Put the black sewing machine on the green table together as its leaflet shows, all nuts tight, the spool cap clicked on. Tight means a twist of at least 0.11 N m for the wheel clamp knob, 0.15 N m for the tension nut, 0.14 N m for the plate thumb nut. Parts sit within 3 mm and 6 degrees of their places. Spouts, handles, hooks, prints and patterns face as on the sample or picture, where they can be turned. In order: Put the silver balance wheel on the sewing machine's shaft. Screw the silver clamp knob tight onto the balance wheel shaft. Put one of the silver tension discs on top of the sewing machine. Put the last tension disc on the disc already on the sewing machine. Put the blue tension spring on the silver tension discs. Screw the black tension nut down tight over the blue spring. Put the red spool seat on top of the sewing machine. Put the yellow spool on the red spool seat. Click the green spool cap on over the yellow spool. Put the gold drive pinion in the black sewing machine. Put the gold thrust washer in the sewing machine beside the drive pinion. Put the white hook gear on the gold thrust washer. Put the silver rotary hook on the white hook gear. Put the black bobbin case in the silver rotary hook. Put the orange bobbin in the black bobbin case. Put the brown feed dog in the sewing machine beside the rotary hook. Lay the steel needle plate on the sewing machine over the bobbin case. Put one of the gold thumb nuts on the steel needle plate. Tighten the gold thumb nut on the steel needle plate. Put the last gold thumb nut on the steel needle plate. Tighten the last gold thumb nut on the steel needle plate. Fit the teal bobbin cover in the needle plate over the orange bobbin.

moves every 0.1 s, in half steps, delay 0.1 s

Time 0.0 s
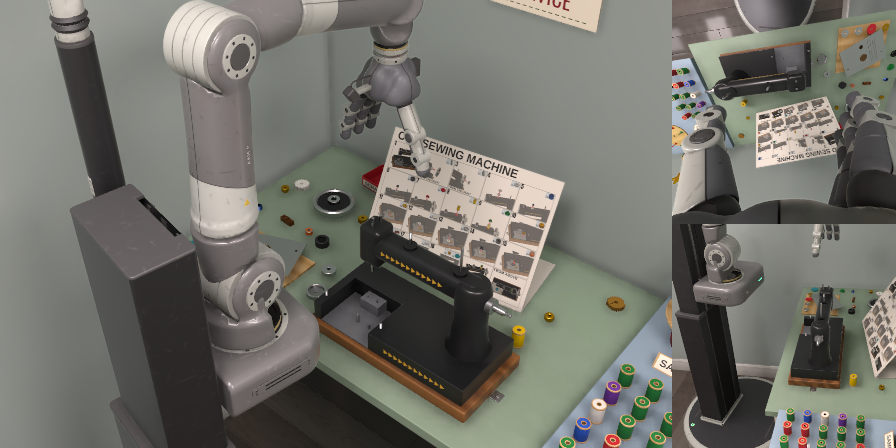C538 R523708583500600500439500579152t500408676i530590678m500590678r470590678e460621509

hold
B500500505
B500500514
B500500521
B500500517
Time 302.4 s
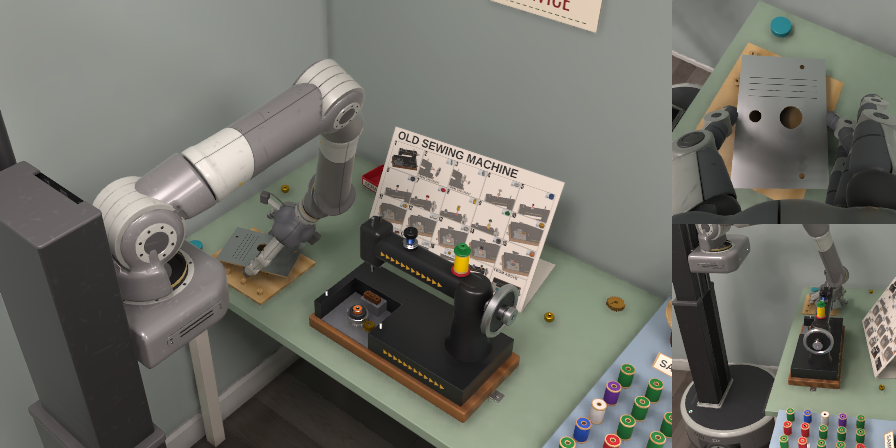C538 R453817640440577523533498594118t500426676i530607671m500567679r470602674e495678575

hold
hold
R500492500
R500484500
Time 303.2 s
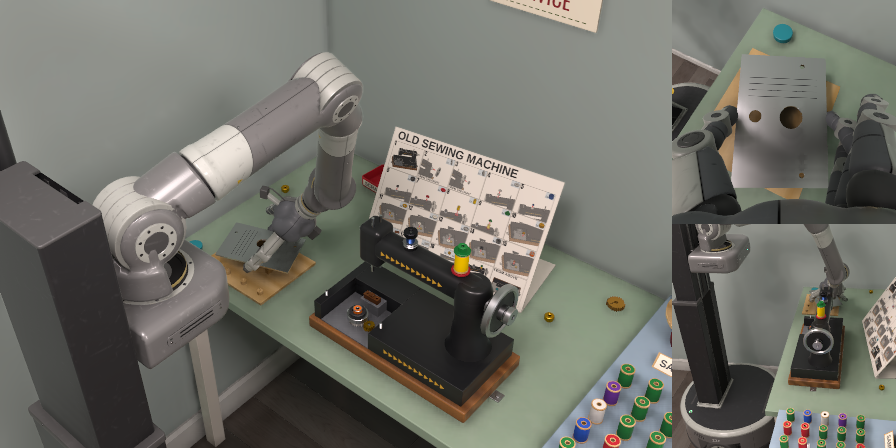C538 R453813639440577521531498595118t500426676i530607671m500567679r470602674e495675575

R507490491500482500500
R508490489500478502500
R510488487500474502500
R512486486500472500500
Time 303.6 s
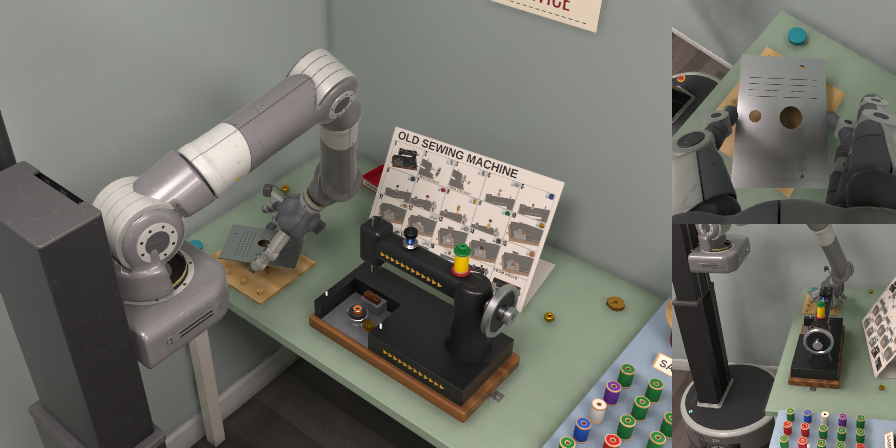C538 R455811637437576512516498599118t500426676i530607671m500567679r470602674e493674577

R513484482500470500500
R516484478500466500500
R518486476498464500500
R518484476498464500500
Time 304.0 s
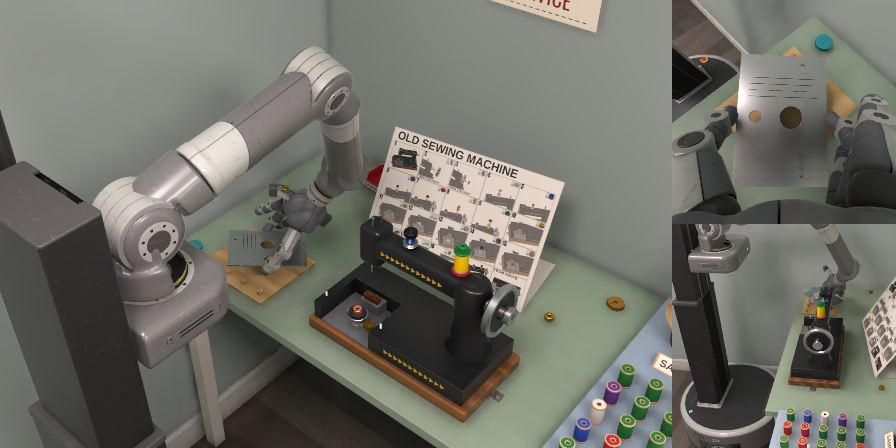C538 R458808632436577496492498600118t500426676i530607671m500567679r470602674e491674579

R516484476500464500500
R518484475500464500500
R518484475498464500500
R518482476498464500500
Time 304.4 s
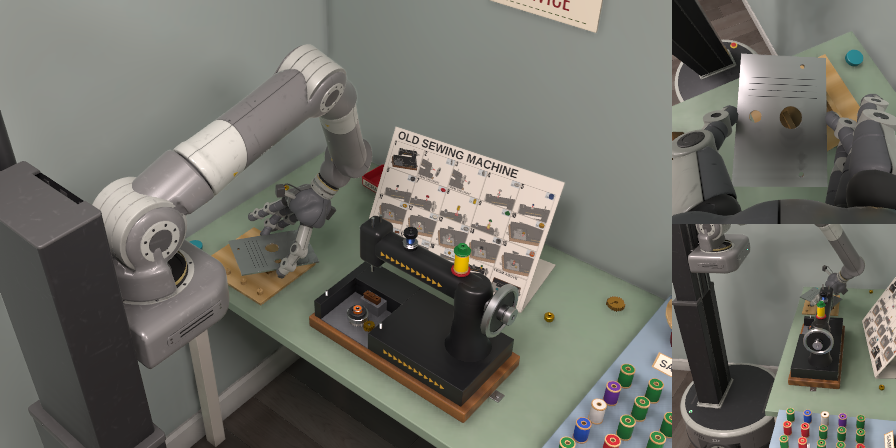C538 R462805627440577479464498593118t500426676i530607671m500567679r470602674e488675582

R516482474500462500500
R518484475500462500500
R518484475500464500500
R516482474498464500500
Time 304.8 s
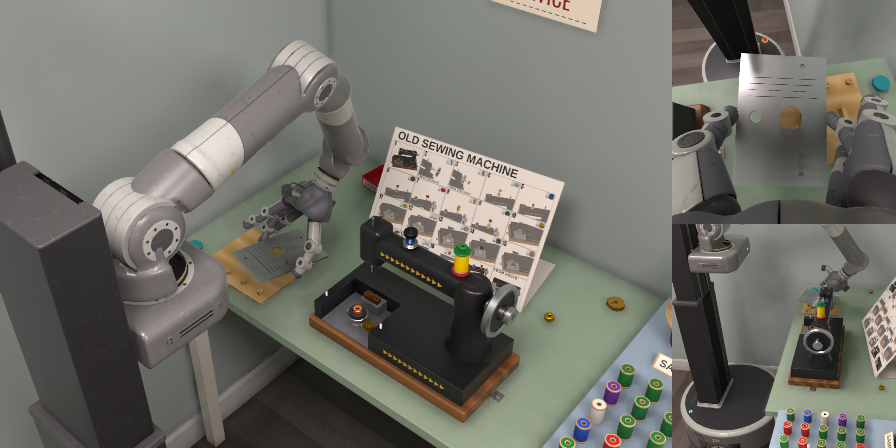C538 R466802620448577462439498579118t500426676i530607671m500567679r470602674e485674585

R516482474498464500500
R518482475500462498500
R518482475500462498500
R516484474500464500500
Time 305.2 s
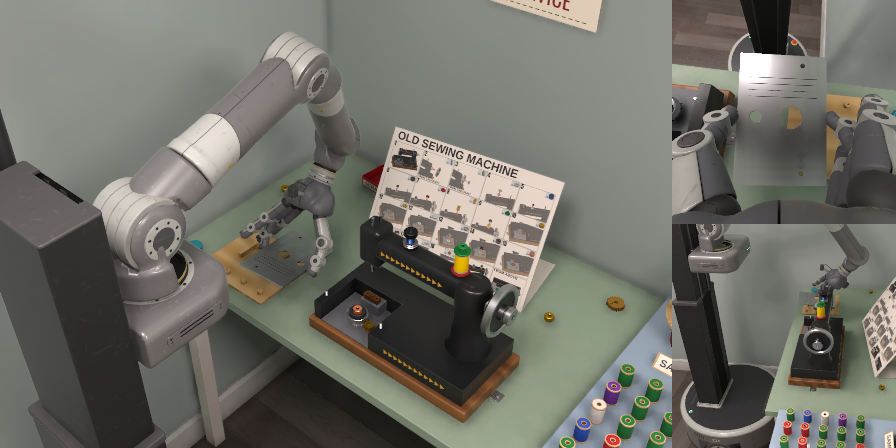C538 R471799614461577450419498559118t500426676i530607671m500567679r470602674e481671587

R516484472500464500500
R516484472500464500500
R516484474500464500500
R518486473498464500500
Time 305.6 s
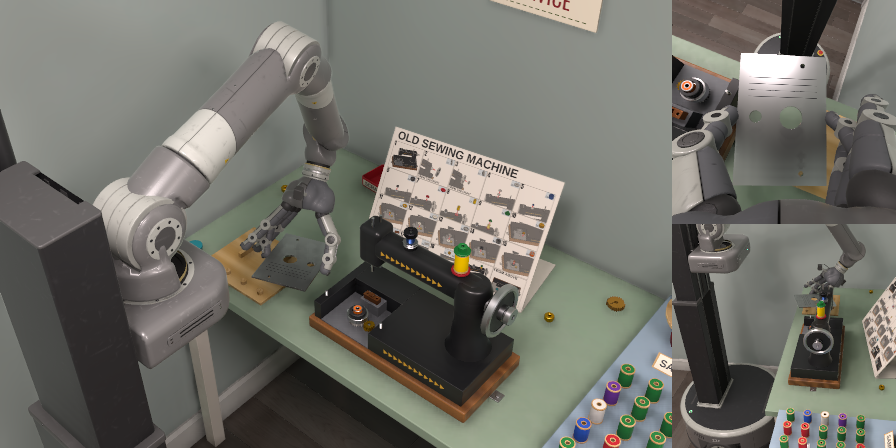C538 R475796608476577441406497534118t500426676i530607671m500567679r470602674e478666588

R518488473498464500500
R518490473500462500500
R520492473502462500500
R520494473502464500500
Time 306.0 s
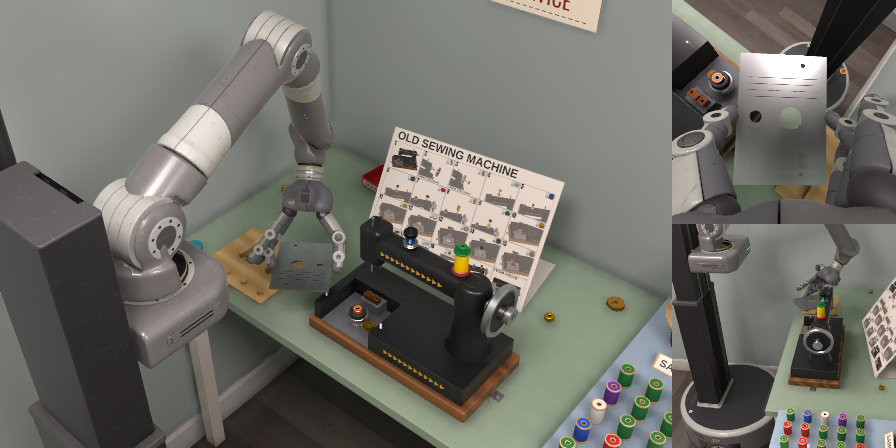C538 R479794602494577437400497506118t500426676i530607671m500567679r470602674e474661588

R520494475500464500500
R518494475500464500500
R518494476500466500500
R520496477500468500500
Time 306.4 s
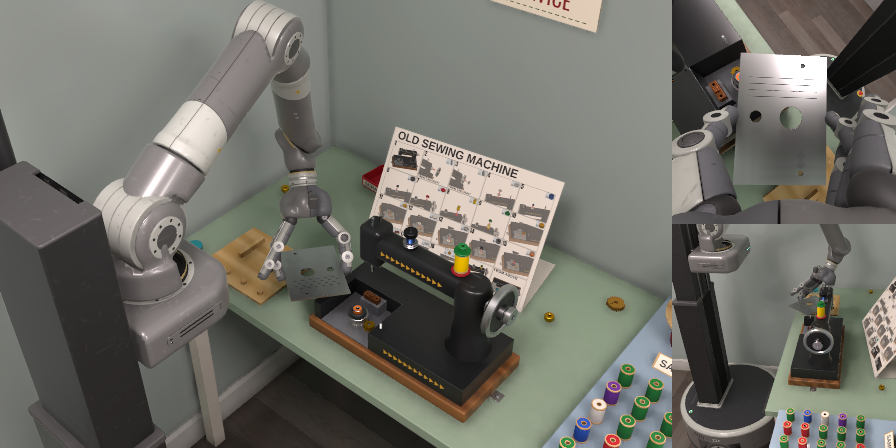C538 R484794596511578438403496478118t500426676i530607671m500567679r470602674e471656588

R522496477500470500500
R522498477500472500500
R521498481500474500500
R521500483500474500500
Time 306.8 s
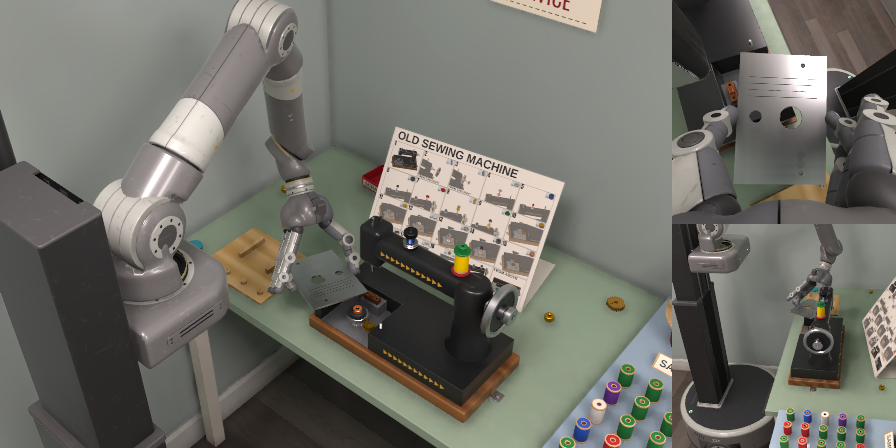C538 R490794591524578443410496456118t500426676i530607671m500567679r470602674e468652586

R523502483500476498500
R525502484500478498500
R526502486500480498500
R528502488500482498500
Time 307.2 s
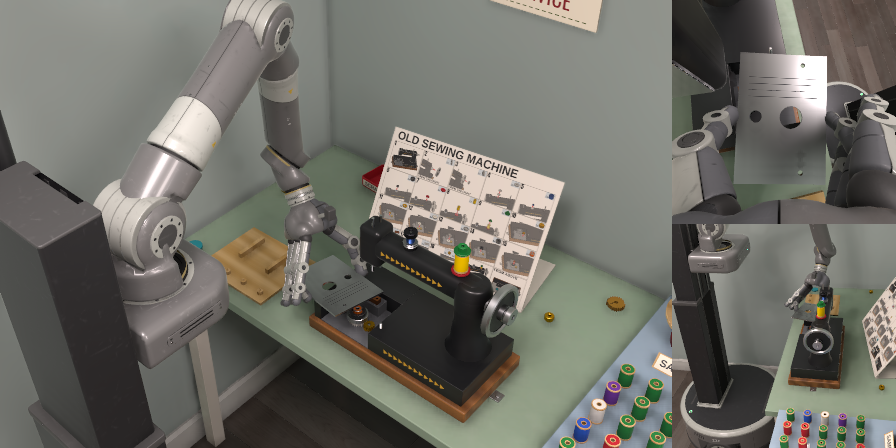C538 R495795587535578448420496440118t500426676i530607671m500567679r470602674e467650586

R528504486500484498500
R528506486500486498500
R528508486498488498500
R528508490499490496500
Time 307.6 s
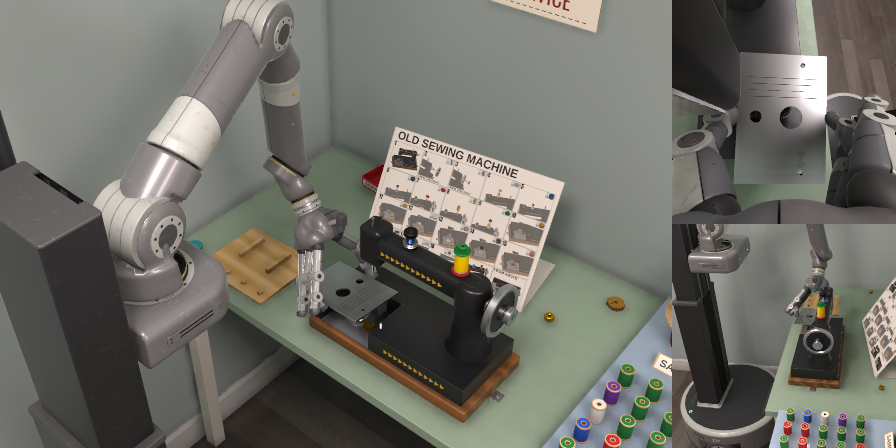C538 R502797584542578453427497431118t500426676i530607671m500567679r470602674e467650586

R522506491501492496500
R518504491500492498500
R513502494
R511500496500496500500
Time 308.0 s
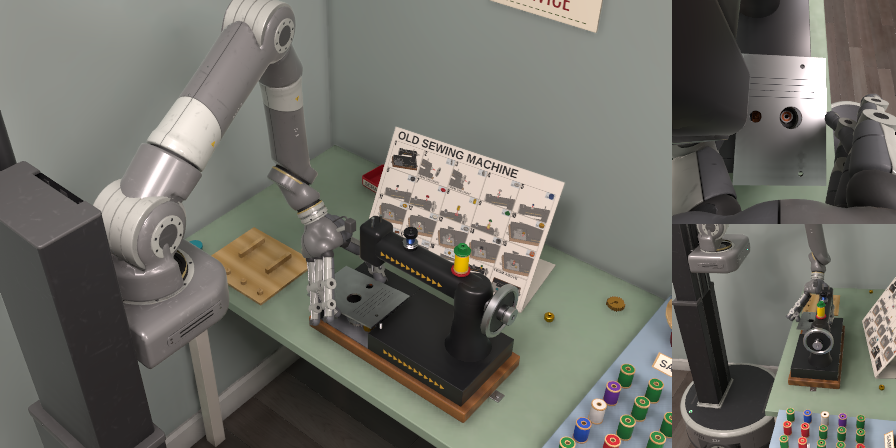C538 R507799582546577455432498427118t500426676i530607671m500567679r470602674e467651587

hold
hold
R498496500500500498500
hold
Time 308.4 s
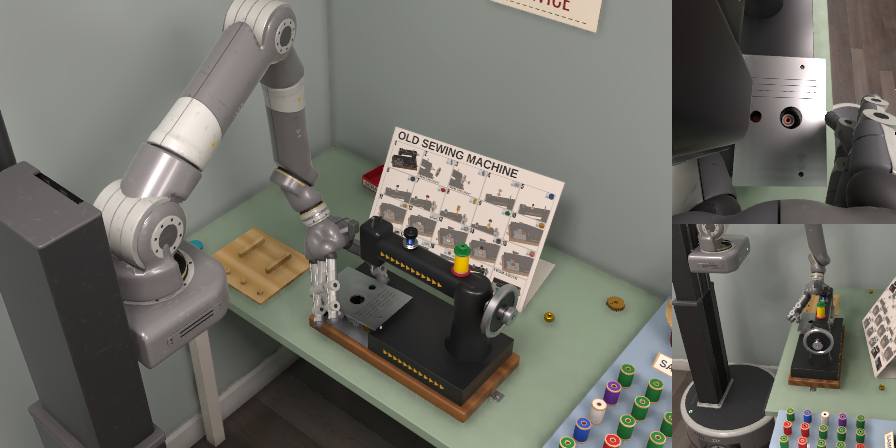C538 R508799582547577456433498426118t500426676i530607671m500567679r470602674e468651587

hold
hold
R500498500502500500500
R500500500502500502500
R500498500504500503500
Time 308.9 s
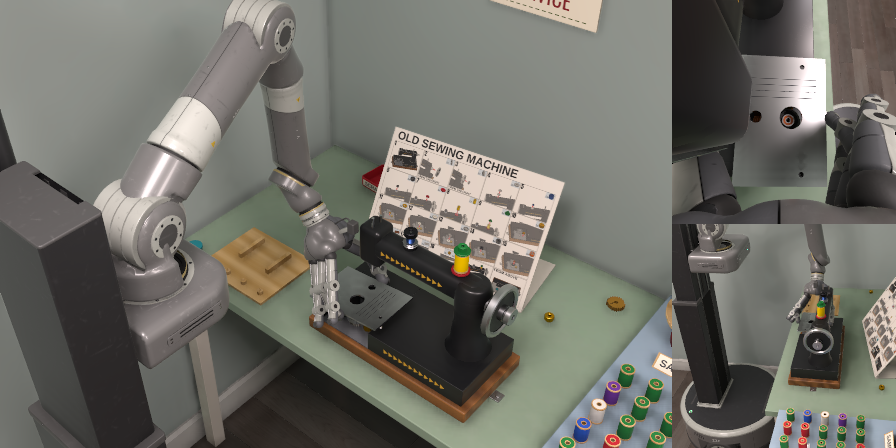C538 R508800582547577456433499426118t500426676i530607671m500567679r470602674e468651587

R500498502504502503500
R500498500504502503500
R500498500504500503500
R500498500504500503500
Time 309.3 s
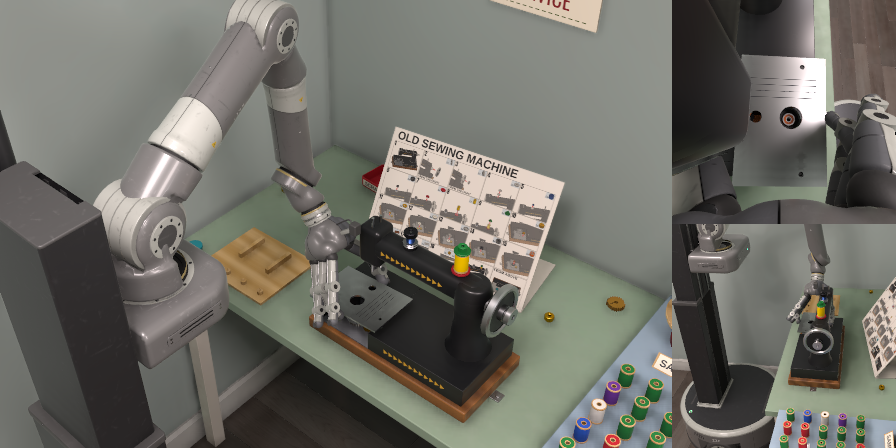C538 R508800582545579458432499426118t500426676i530607671m500567679r470602674e469650585

R500500500
R500502500502500500500
R498502500504500499500
R498500500505500497500
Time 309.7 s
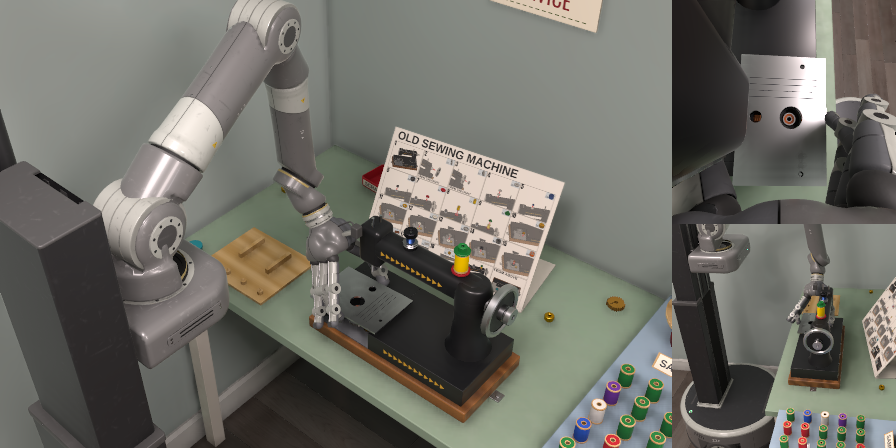C538 R508801582544580460432500426118t500426676i530607671m500567679r470602674e470650584

R498500500505500497500
R498504500505500497500
R498504498505500495500
R498504500505500495500
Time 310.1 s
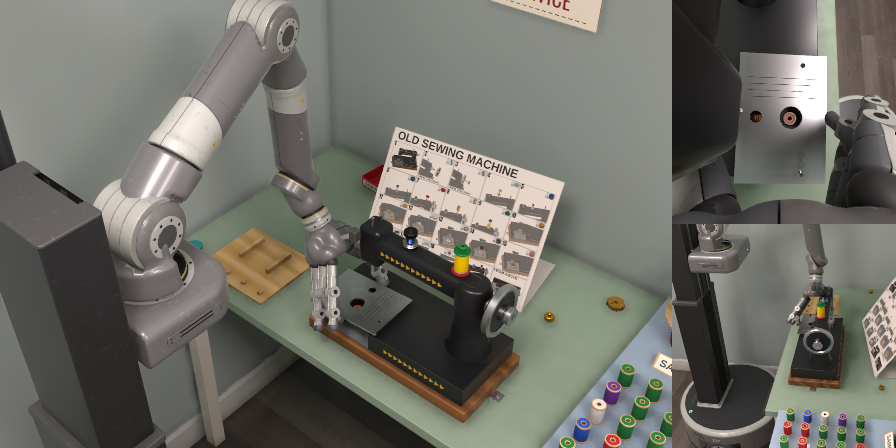C538 R508802582546581462432504426118t500426676i530607671m500567679r470602674e469650585

R496504499505500495500
R498502498
hold
hold
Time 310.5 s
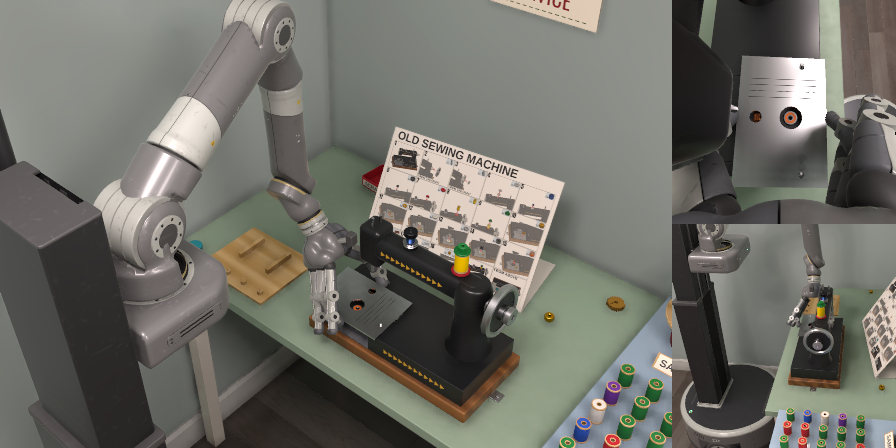C538 R508803582548580465433508426118t500426676i530607671m500567679r470602674e467651587

R500496500
R499498504i500501499m500474499
hold
hold
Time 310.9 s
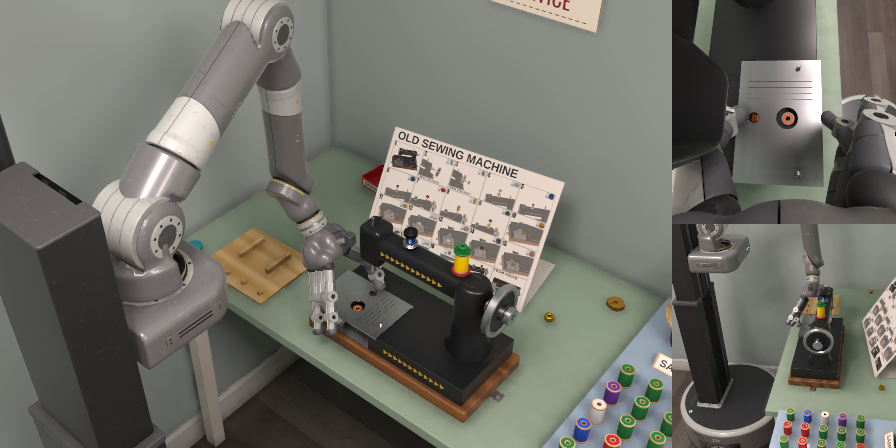C538 R508803581548580465432509427102t500436678i530606671m500562679r470602674e467651587

R505504507t500505500i500503498m500486500r500504498
R505504507t500499500i500503498m500498500r500501500
Rt500495500m500501500
Rm500502500
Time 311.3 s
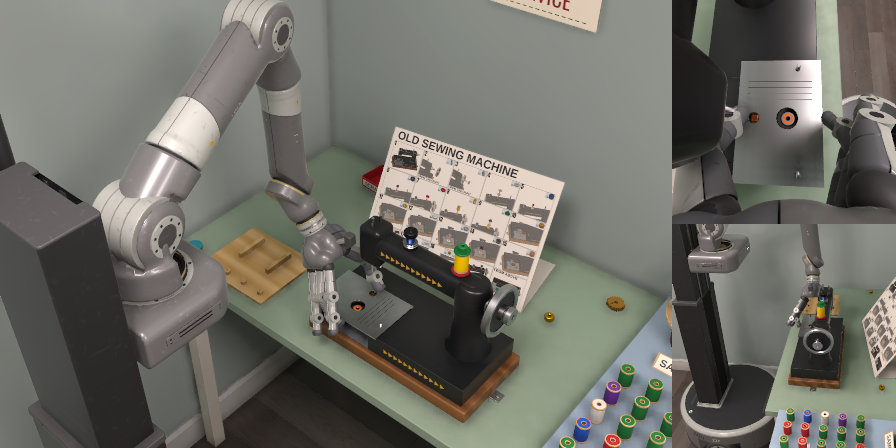C538 R508803581549580465432509427101t500439678i530603673m500563679r470603673e467651587

Rt500494501i500503498m500502501
Rt500490501i500506496m500507501r500505497
Rt500484499i500512492m500511500r500509495
Rt500482497i500517488m500509499r500513491
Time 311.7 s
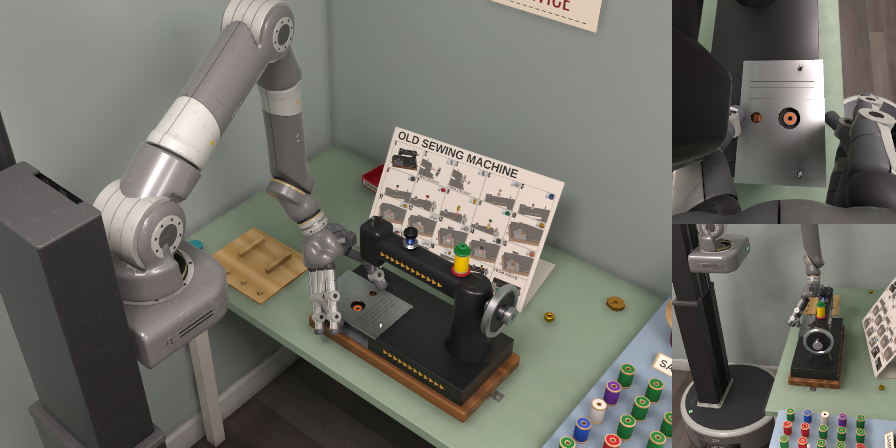C538 R508803582549580465432509427113t500433678i530603673m500569679r470601674e467651587

Rt500484496i500512491r500516488
Rt500495498r500512491
Rt500503500i500505496
Ri500506495
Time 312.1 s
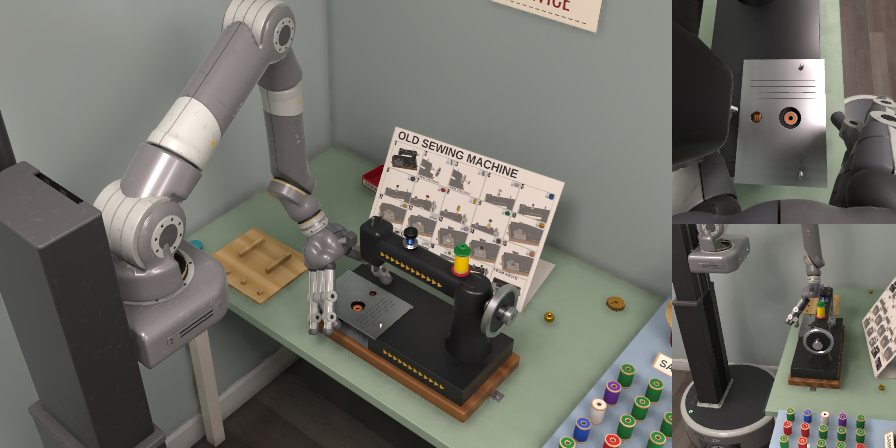C538 R508803582548580465433509427139t500415676i530615665m500578678r470614666e467651587

Rt500503500i500505496r500505496
Ri500505496r500505496
Ri500505496r500505496
Ri500505496r500505495
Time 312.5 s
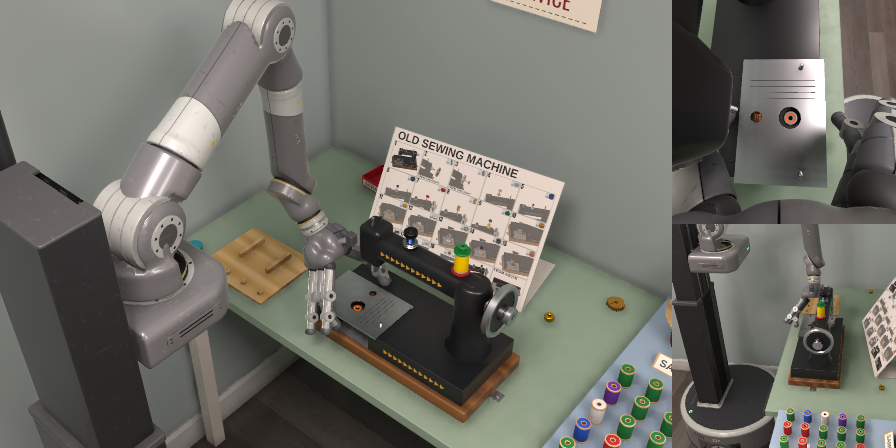C538 R508803582548580465433509427135t500420676i530620661m500578678r470620661e467651587

hold
R498494502r500504496
R491484505500498500500i500502498r500503497
R480474513500498498500r500503497
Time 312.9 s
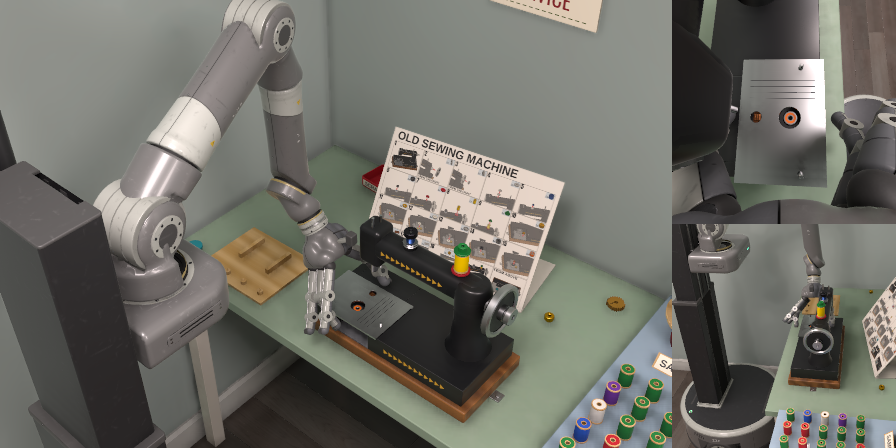C538 R508803582548580465433508427134t500420676i530623659m500578678r470620661e467651587

R461470528
R447470542r500503497
R444468550r500503497
R448470549r500503497
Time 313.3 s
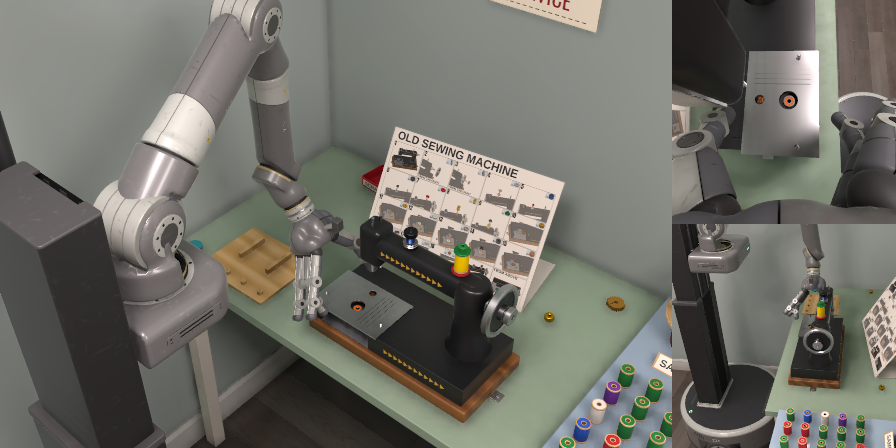C538 R500797588549580466433509426134t500420676i530623659m500578678r470619662e461646587

R454472545500502502500r500503497
R466480535r500503497
R483490516
R495498503r500505496
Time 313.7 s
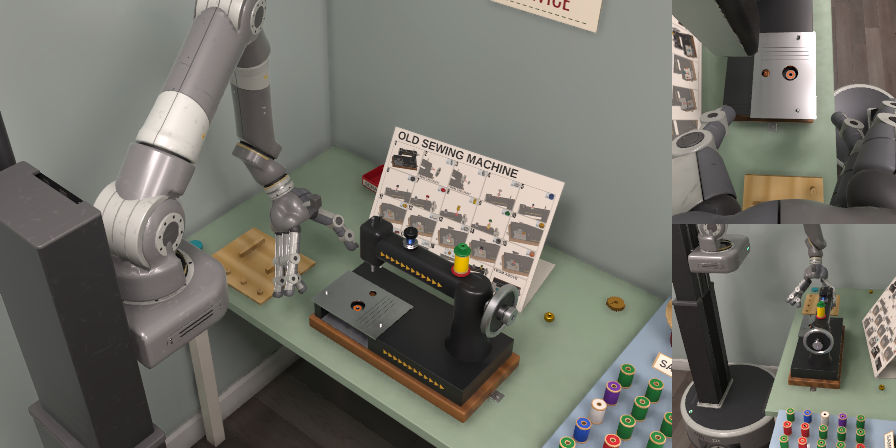C538 R490791598549580465433509427135t500420676i530623659m500578678r470616664e456643587

Rr500506495
hold
Rr500505496 B502500500
Rr500505496 B512500500
